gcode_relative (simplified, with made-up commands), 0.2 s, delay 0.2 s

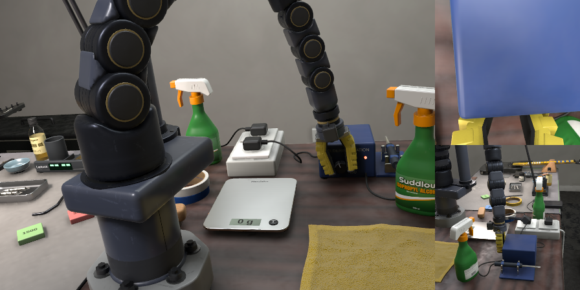R 179 369 40, 17 10 -98, 96 23 19, 19. Camera 338 -363 374, -46 82 -34, 88 45 -13

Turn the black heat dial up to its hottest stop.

G91 G1 X1.3 Y0.4 Z-0.4 A-2.0 B10.6 C-0.4 S13.7
